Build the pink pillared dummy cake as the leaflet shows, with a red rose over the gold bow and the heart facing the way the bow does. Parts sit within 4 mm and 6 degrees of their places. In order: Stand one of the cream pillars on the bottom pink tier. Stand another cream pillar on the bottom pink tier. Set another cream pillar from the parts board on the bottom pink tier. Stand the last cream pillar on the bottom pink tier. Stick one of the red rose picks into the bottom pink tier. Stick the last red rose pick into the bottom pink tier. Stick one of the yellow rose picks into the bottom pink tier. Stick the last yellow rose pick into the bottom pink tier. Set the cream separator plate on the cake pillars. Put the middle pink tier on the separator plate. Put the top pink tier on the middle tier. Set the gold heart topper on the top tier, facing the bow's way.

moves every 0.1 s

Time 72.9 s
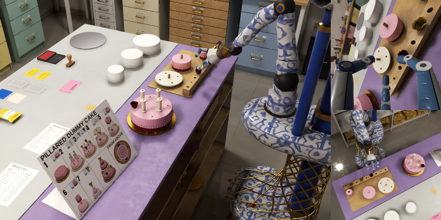C537 R547774725436560549548580464058t500463647i532518646m468518647e630672672

R520515521500499500500e523513534
R510515511
R503510504
hold
R500500500
hold
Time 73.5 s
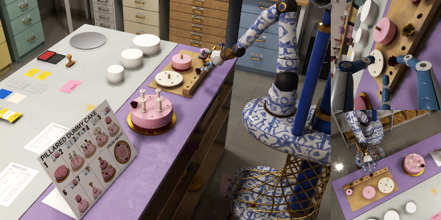C537 R551779729436560548548580464058t500463647i532518646m468518647e637676683

hold
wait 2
R496506503
R492512506
R488519509
R486522510
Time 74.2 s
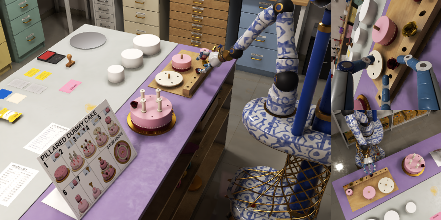C537 R548784732436560548548580464058t500463647i532518646m468518647e634680690

R489521508
R494515504
R498508501
hold
hold
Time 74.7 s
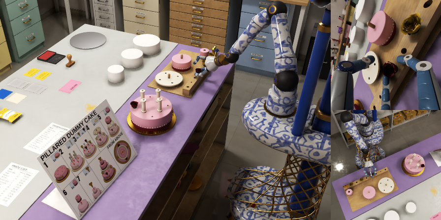C537 R544791734436560548548580464058t500463647i532518646m468518647e630687697

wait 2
Ri495497501m506497500
Ri496498501m505497501
Ri495497501m505497501
Ri494497500m506497500
Ri494496500m507496499
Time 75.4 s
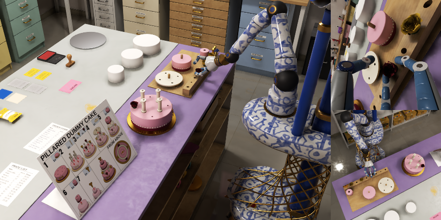C537 R544791734436560548548580464049t500463647i527515647m474515648e630686697

Ri493496499
Ri493496499m506497499
Ri491497498m508497498
Ri490498497m509497497
Ri489499496m511498496
